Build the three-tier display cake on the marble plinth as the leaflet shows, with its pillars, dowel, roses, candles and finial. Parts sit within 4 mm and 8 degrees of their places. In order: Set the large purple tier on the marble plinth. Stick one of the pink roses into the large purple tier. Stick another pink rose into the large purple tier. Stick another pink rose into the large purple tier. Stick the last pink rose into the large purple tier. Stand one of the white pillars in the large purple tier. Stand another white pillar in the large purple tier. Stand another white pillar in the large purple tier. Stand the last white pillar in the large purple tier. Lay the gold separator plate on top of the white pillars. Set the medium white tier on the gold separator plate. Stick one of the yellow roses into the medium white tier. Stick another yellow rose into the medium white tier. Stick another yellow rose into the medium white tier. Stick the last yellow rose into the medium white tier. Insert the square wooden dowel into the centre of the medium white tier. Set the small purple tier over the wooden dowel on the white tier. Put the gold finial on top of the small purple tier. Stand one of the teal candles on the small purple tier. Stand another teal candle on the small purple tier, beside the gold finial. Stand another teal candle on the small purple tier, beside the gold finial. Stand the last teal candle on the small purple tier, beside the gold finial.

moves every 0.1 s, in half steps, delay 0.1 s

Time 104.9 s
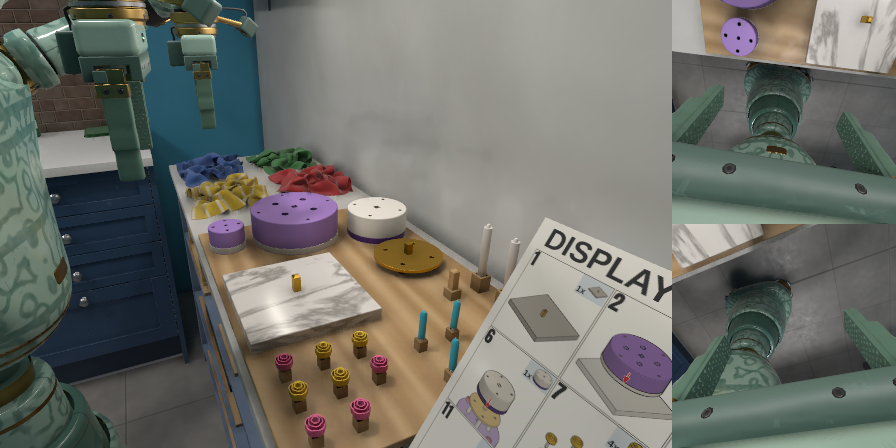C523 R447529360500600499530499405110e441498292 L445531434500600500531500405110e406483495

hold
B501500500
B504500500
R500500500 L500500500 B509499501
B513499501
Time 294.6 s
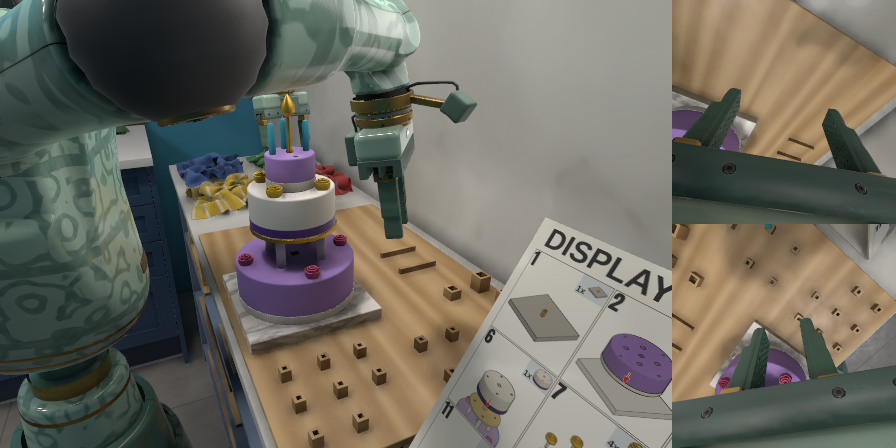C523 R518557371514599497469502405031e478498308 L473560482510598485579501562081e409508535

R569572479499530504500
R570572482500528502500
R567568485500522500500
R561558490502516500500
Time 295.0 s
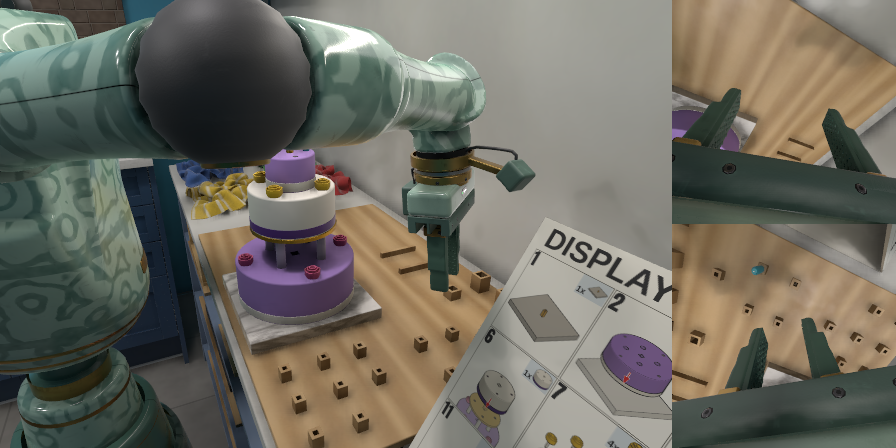C523 R533572366509599494448499414034e484505314 L473560482510598485579501562081e409508535

R552548495502510500500
R541536499500506498500
R528524501
R518514501
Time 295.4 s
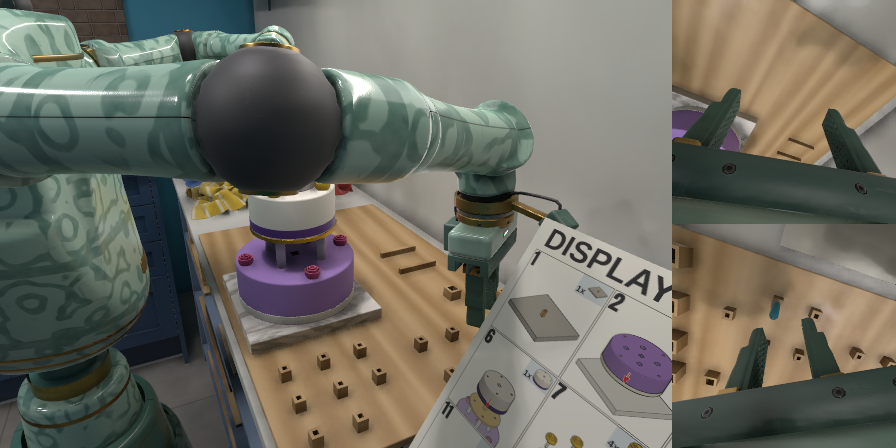C523 R544583364507600494441499419034e487512321 L473560482510598485579501562081e409508534

hold
R502500500
R500500500500500500500
hold
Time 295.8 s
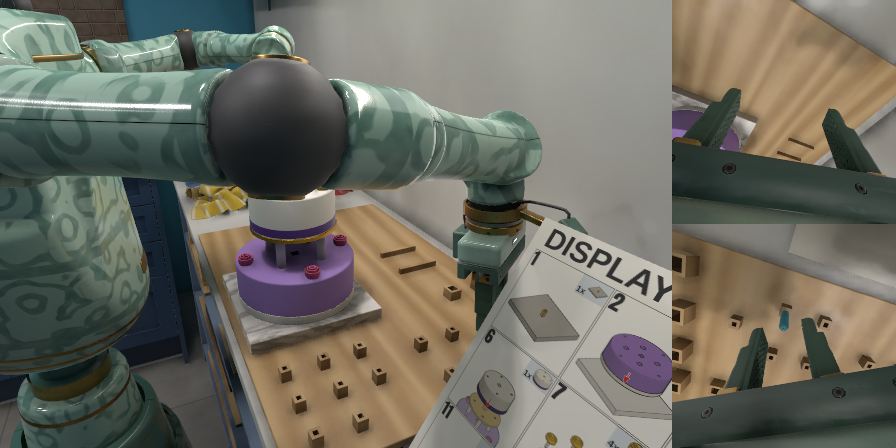C523 R546585365508599493441499419034e488513323 L473560482510598485579501562081e409508534

hold
R500510498
R500524498
R500530498
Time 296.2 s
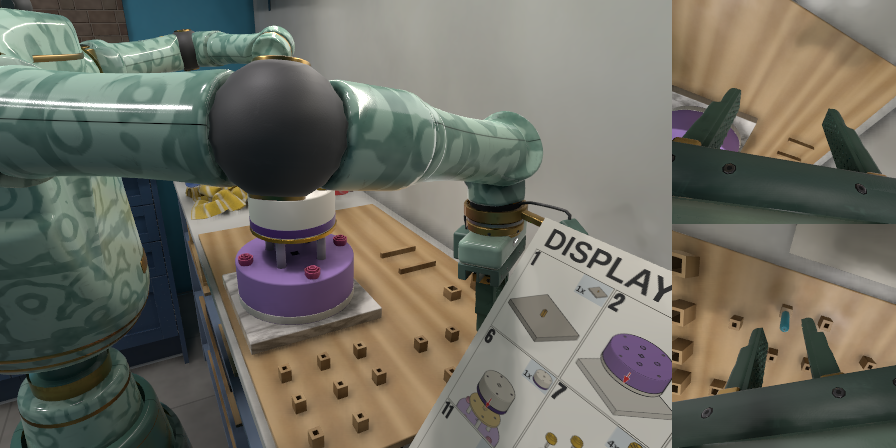C523 R547586365508599493441499419034e488514324 L473560482510598485579501562081e409508535

R500528500
R498520500
R498512500
hold
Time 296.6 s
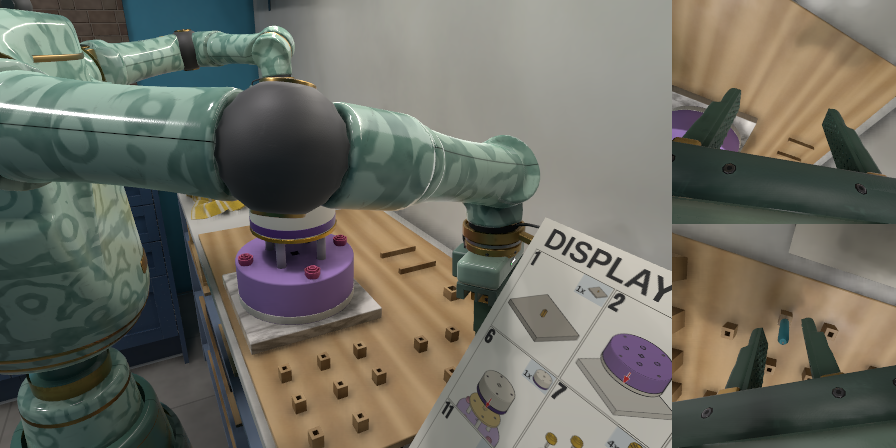C523 R547592364507600493441499419034e489517324 L473560482510598485579501562081e409508535

hold
R500498500500500500465
hold
hold
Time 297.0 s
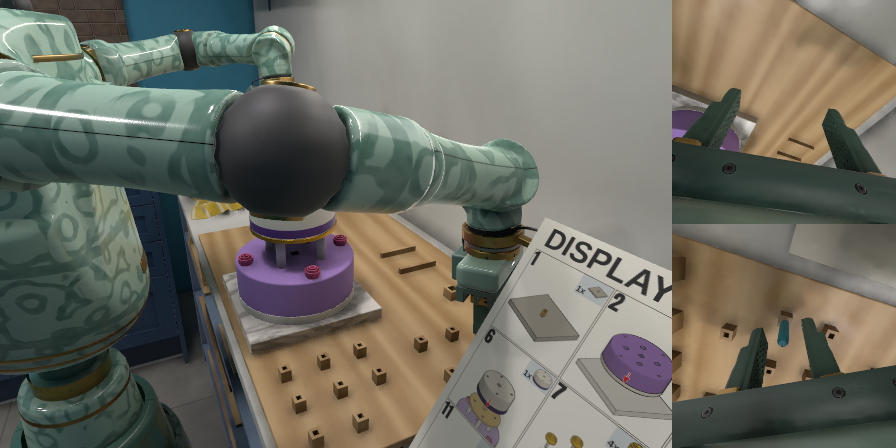C523 R547592364508600493441499419030e489517325 L473560482510598485579501562081e409508535

hold
R498498500
R498490500
R498478500
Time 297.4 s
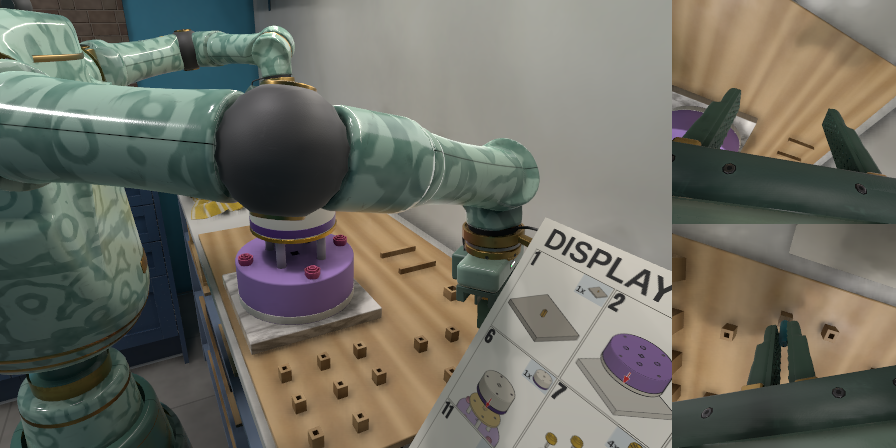C523 R547592364507599493441499419008e489517325 L473560482510598485579501562081e409508535

R498462500
R495448503
R476442512500502500500
R456440521500506500500
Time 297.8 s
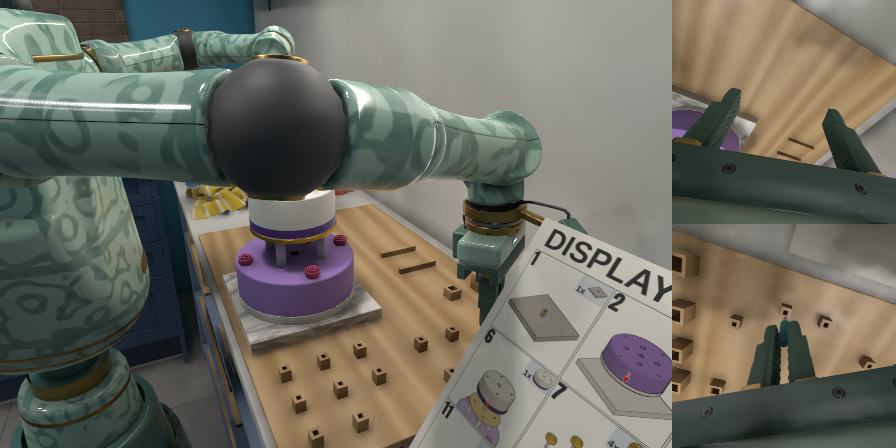C523 R546583365508599494441499419008e488513323 L473560482510598485579501562081e409508535

R442434529500510502500
R436430531500514502500
R431426535500518502500
R431426535502520502500e491454494
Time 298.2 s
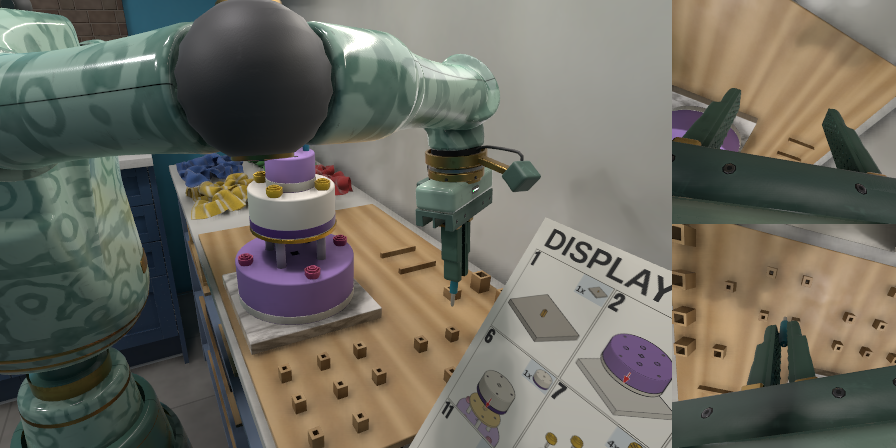C523 R534569371508599493434500425008e486505319 L473560482510598484579501562081e409508534

R431426535502522502500
R429426536502522502500
R429428536501522504500
R428426538501524504500
